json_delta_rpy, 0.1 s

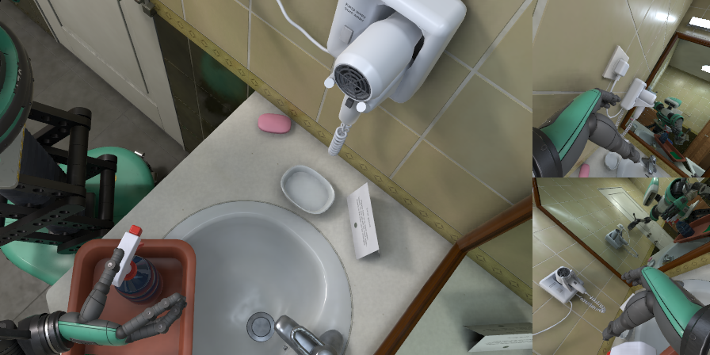R 364 -376 275, 65 76 4, 75 -64 14, 96, tips 15 -12 123, 21 106 124, 4 106 125, -13 107 122, -28 104 102. L 418 103 454, 30 -92 -24, -92 -21 -33, 96, tips 15 12 123, 21 -106 124, 4 -106 125, -13 -107 122, -28 -104 102. Camera 495 -514 1005, 7 37 -93, 100 -7 5

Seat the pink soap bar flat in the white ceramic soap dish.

{"right": {"position": {"x": -0.3, "y": -0.1, "z": 11.7}}, "left": {"position": {"x": -0.8, "y": -0.8, "z": 12.7}}}
